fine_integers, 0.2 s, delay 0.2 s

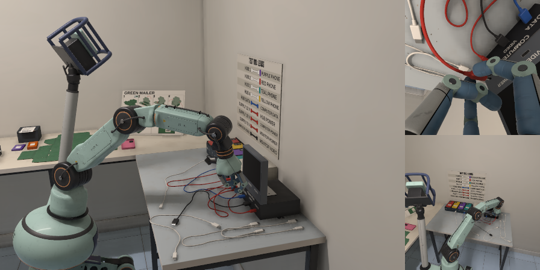R 563 -335 111, 24 4 -97, 96 13 24, 19, tips 0 28 102, 12 2 133, -12 3 133. Base. Camera 170 -1495 710, 22 93 -30, 97 -24 -2
56286,-33513,11132,19547,22442,2814,1924,0,2825,10151,1195,246,13305,-1212,266,13296,0,0,0

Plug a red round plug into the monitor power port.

58712,-37385,11558,20788,21104,2646,458,0,2816,10158,4,87,12534,-8,183,12533,16,2,2
